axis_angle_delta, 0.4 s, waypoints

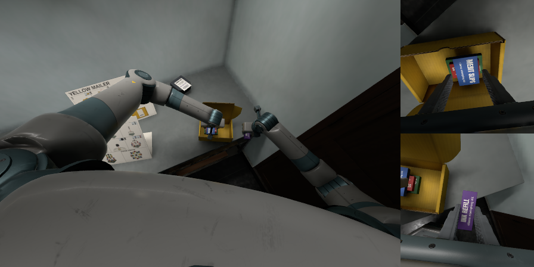R 545 -200 117, 30 4 -95, 12 -99 0, 31. L 570 20 70, 34 4 -94, -12 99 0, 68. Base. Camera 118 10 874, 44 8 -90, 18 -98 0

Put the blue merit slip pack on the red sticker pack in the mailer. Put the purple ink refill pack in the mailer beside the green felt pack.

right position: 0.9 3.9 -0.3; rotation: 0.50 0.72 0.48 0.1; gripper: 3.0
left position: -2.7 6.2 4.2; rotation: 0.99 0.01 0.13 0.1
base: 0.0 0.0 0.0
